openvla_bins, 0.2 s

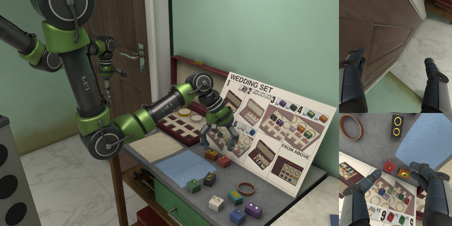R 168 112 1088, 3 88 48, -96 -11 25, 62, tips 0 -40 145, 12 39 147, -12 40 147. L -273 -143 1636, 27 57 77, -43 79 -43, 126, tips 0 75 145, 12 -74 147, -12 -74 147. Camera 1514, -4 -88 -47

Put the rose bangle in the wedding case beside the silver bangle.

145 140 103 127 131 130 128 128 128 128 128 128 128 128 128 128 128 128 128 128 128 128 255 128 128 128 128 128 128 128 128 128
